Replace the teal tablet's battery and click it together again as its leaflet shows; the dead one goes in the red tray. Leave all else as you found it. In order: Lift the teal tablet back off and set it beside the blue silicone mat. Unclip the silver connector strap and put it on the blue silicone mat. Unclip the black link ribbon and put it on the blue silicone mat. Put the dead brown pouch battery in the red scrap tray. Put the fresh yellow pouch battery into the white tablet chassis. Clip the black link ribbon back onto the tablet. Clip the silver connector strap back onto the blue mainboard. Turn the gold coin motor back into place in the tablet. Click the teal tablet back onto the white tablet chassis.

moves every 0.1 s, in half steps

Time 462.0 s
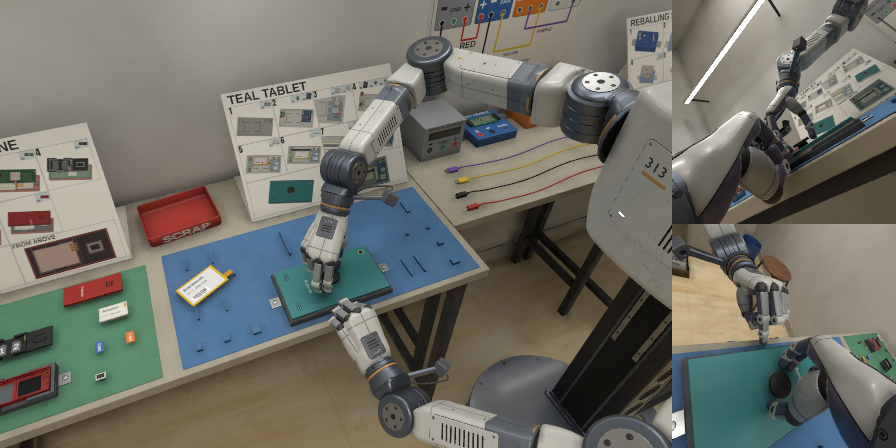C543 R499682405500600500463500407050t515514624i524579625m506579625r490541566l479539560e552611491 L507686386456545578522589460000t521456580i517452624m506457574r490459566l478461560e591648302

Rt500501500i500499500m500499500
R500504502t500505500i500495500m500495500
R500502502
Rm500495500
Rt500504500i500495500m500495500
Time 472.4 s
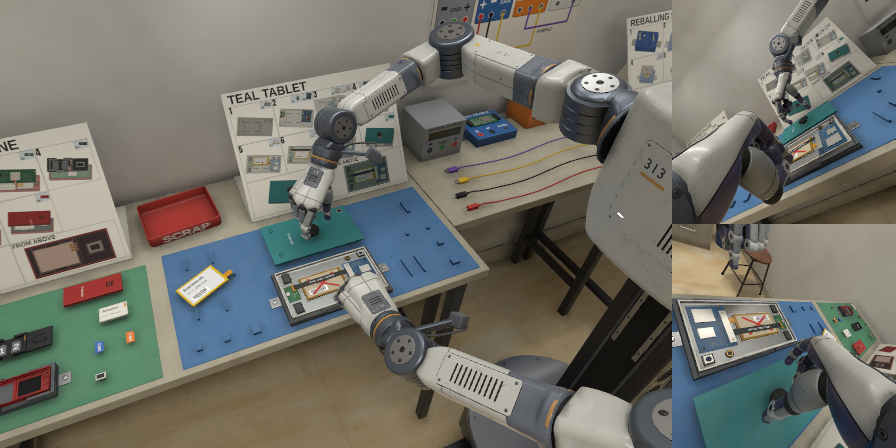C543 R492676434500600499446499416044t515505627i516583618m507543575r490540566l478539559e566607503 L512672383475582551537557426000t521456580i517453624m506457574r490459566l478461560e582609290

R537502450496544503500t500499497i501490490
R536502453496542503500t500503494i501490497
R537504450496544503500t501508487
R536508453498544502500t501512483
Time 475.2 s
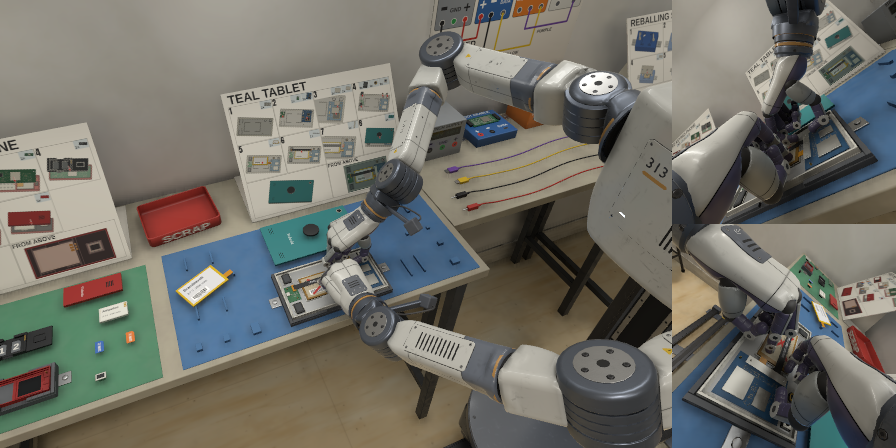C543 R507688415493600497408493462011t517529606i517566608m507543574r490540566l479539560e561612499 L504685401474582552536558427000t521456580i517450625m506457574r490459566l478461560e577622311

hold
Ri500500499
Li501504499
hold
Li501505498
R494504501
Li501506498
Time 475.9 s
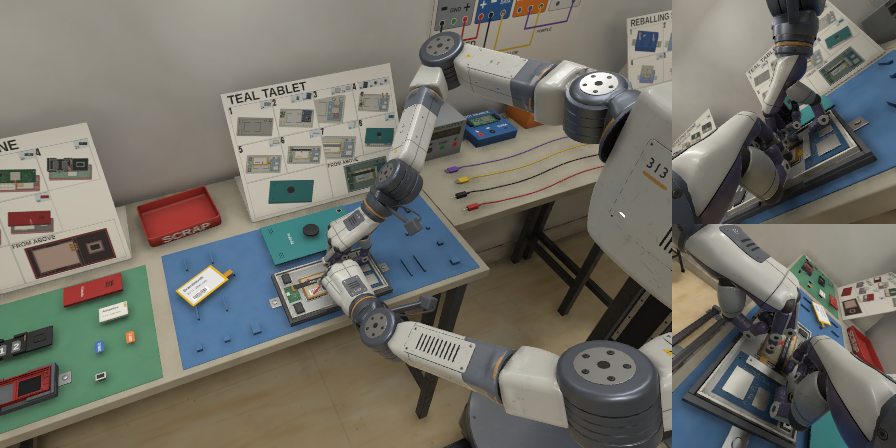C543 R507688415493600497408493462011t517528606i517566607m507543574r490540566l479539560e561612499 L504685401474582552536558427000t521456580i517449625m506457574r490459566l478461560e577623311

Li501507498
R496502501i500500501
hold
Li501507497
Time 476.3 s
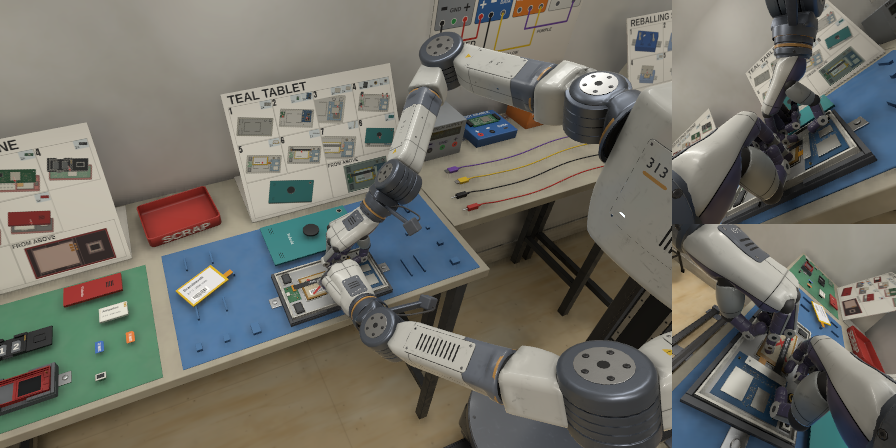C543 R506688415493600497408493462011t517528606i518565607m507543574r490540566l479539560e561612499 L504685401474582552536558427000t521456580i517450625m506457574r490459566l478461560e577623311

Rt500505500i500495501 Li501508497
Ri500495500
Li501505498
Ri500495500 L500520498
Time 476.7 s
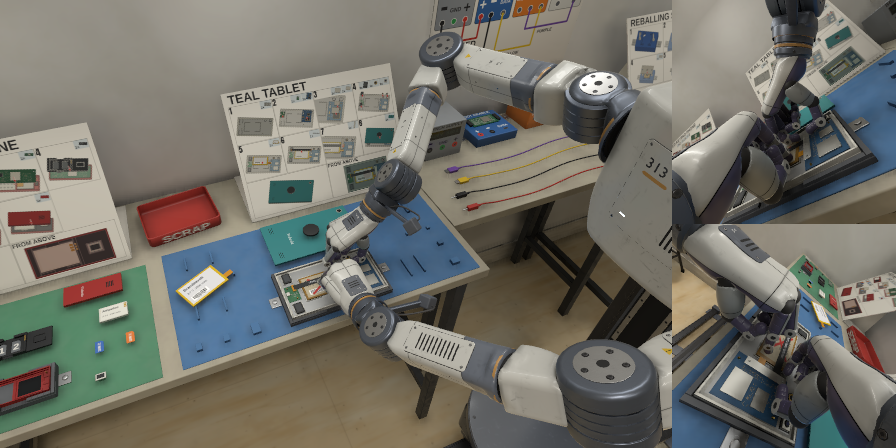C543 R506688416493600497408493462004t517533607i518561608m507543574r490540566l479539560e561612499 L504685402474582552536558427000t521456580i517452625m506457574r490459566l478461560e577623311

Rt500497500i500495500
hold
Ri500495500
Ri500495500
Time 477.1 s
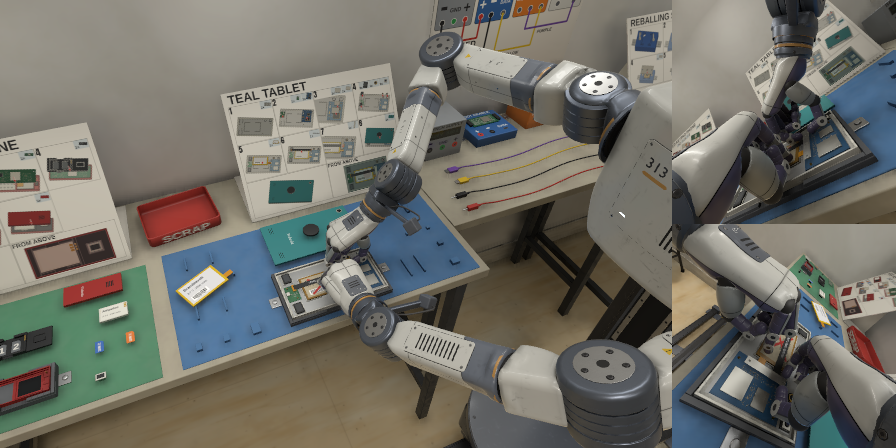C543 R506688416493600497408493462005t517530607i519556608m507543574r490540566l479539560e561612499 L504685402474582552536558427000t521456580i517452625m506457574r490459566l478461560e577623311

Rt500501500i500499500
Rt501503499i501499498m500500499r500500499l500500499
Rt501504498i501498497m500500497r500500497l500500498
Rl501500497
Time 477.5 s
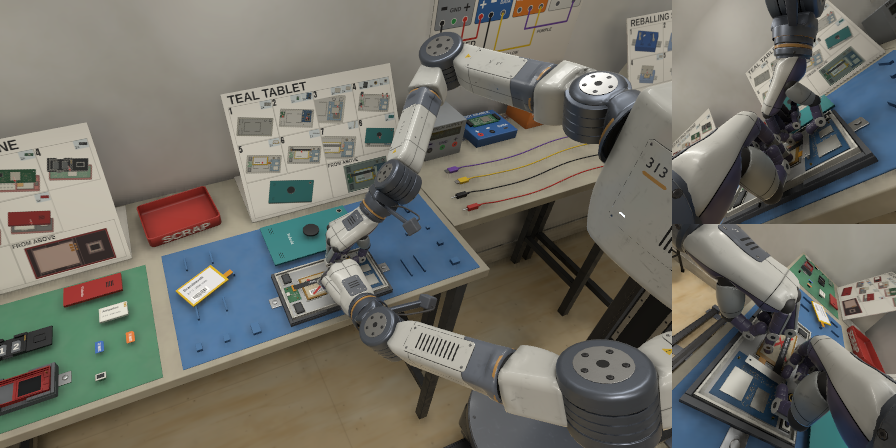C543 R506688416493600497408493462002t518533606i519555607m507543572r490540565l479539558e561612499 L504685402474582552536558427000t521456580i517452625m506457574r490459566l478461560e577623311

Rt500503499i500496499m500500497r500500497
Rm500500497r500500497l501500497
Rm500500497
Ri501496498m500500497l500501498
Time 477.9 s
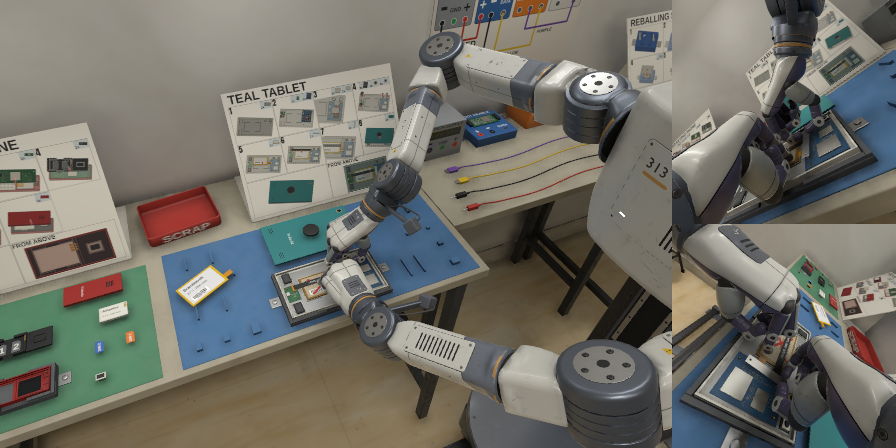C543 R506688415493600497408493462000t518534606i519555608m507543568r491540561l479539555e561612499 L504685402474582552536558427000t521456580i517452625m506457574r490459566l478461560e577623311

Rr499501498
Li500504498
hold
R498502500
R498498500
R498494500 Li500503499
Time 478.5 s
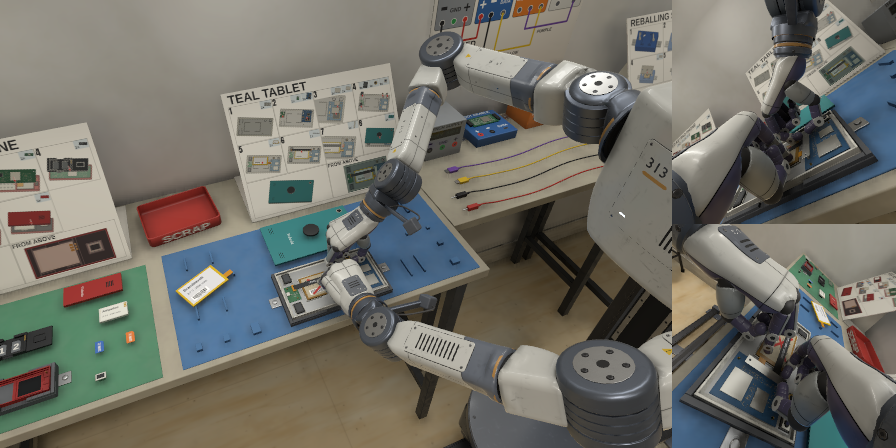C543 R506688416493600497408493462000t518534606i519555608m507543567r490541560l479540554e561612499 L504685402474582552536558427000t521456580i517452625m506457574r490459566l478461560e577623311

R498492500
R498492500 Li500502499
R496492501
R496492501
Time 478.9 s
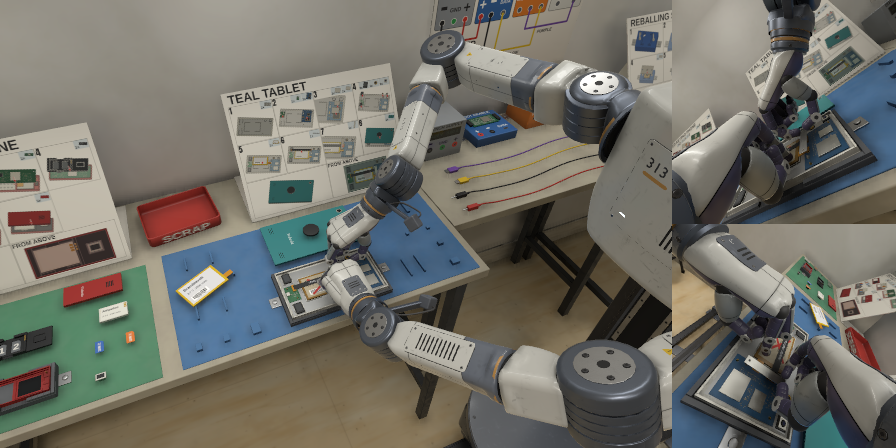C543 R506686416493600497408493462000t518534606i519555608m507543567r490541560l479540554e562611499 L504685402474582552536558427000t521456580i517451625m506457574r490459566l478461560e577623311

R496490501 Li501504498
R496492501
Li500503498
hold
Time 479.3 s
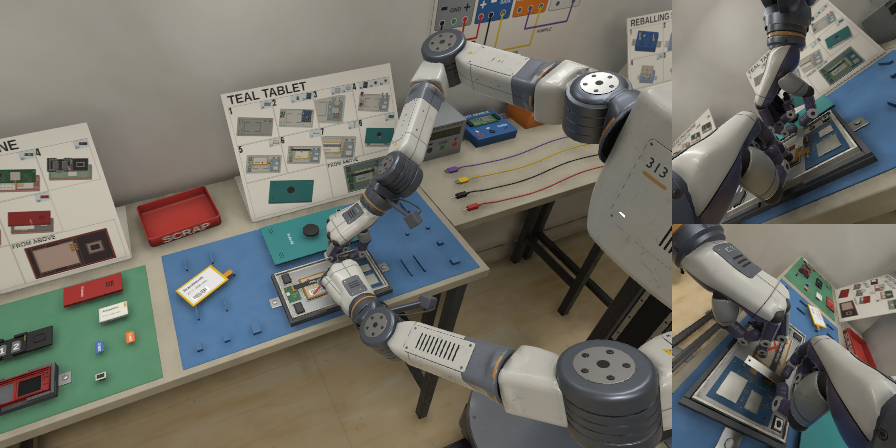C543 R506684416493600497408493462000t518534606i519555608m507543567r490541560l479540554e562610500 L504685402474582552536558427000t521456580i517451625m506457574r490459566l478461560e577623311

Li500502499
hold
R498500498 L500506500
R498496500m500501499r500501499 L500484500500500500500i500501499
R498492500l500501499 L500466500500494500500
R500488500 L501452496500482500500i500499500
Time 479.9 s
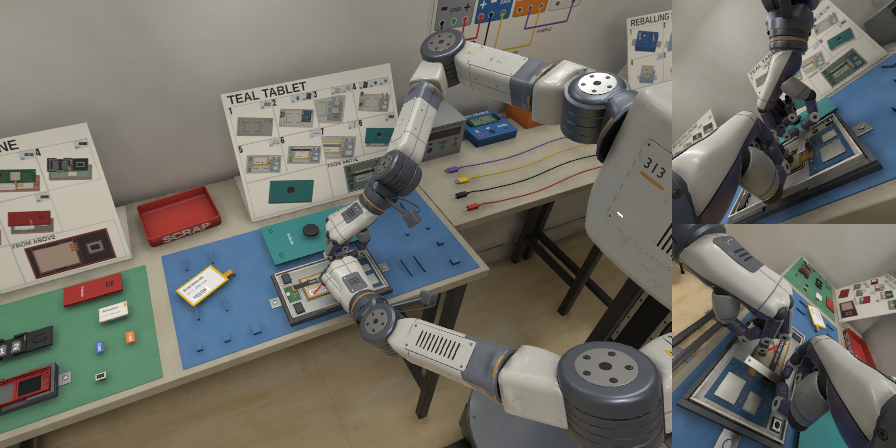C543 R506683416493600497408493462000t518534606i519555608m507544567r490541560l479540554e562610500 L504682402474582551538558428000t521456580i518454624m506457574r490459566l478461560e577620309

R504488499500496500500 L507454482500468500500i500499500
R508492500500490500500 L511462459500458500500
R514496499500480498500 L511472441500454500500i500499500e575626431
R524498500502468498500m500500499 L510482433498454500500
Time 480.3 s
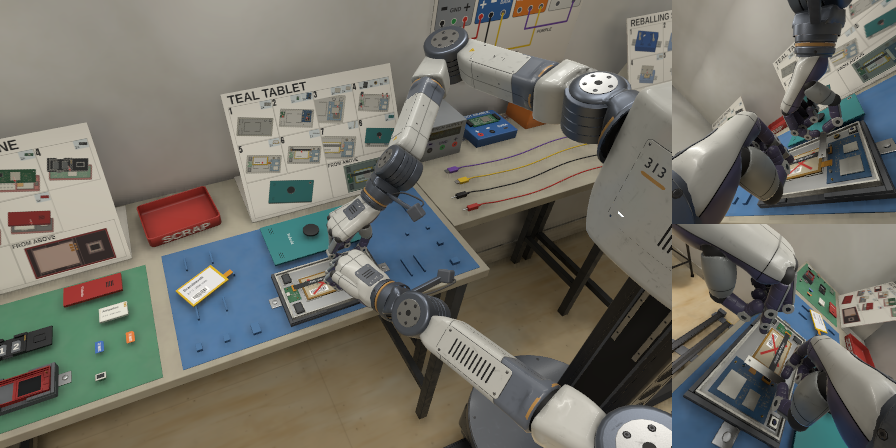C543 R508681416494600497411493454000t518534606i519555608m507544567r490541559l478541554e564609501 L505673394460582542557558441000t521456580i518455624m506457574r490459566l478461560e587634295

R533498500502456498500 L509490437498458498500i500499500
R537500501502450498500 L505490452500466500500e555582502
R539500501502448498500 L502494469500476500500e551580523
R539500501502446498500t500503499i501495498r500501499 L502500479500484500500i500499500e546576538
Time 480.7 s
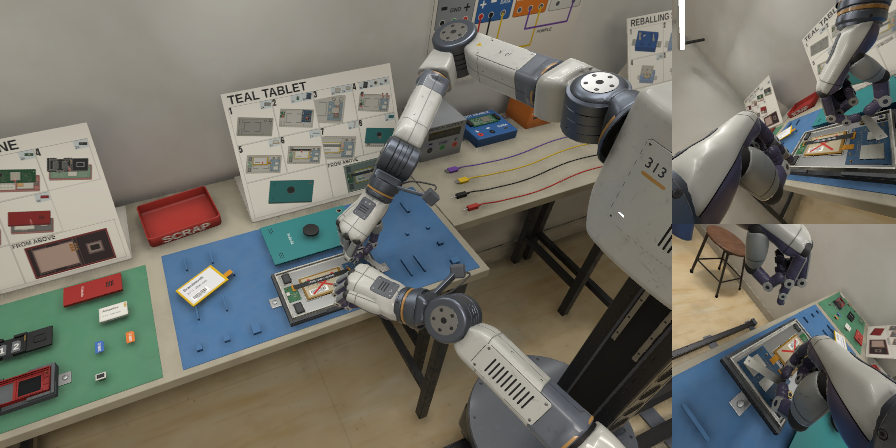C543 R515681416497600497433495426000t518534606i519554607m507544566r490541559l478541554e569607505 L507670382452582530570557457000t521456580i518455623m506457574r490459566l478461560e600654294

R539500501502446498500 L502502487500490500500e535554534
R539502501502446498500 L501502494e518526519
R536502499502446498500
R538506497502446498500t500504498i500497499
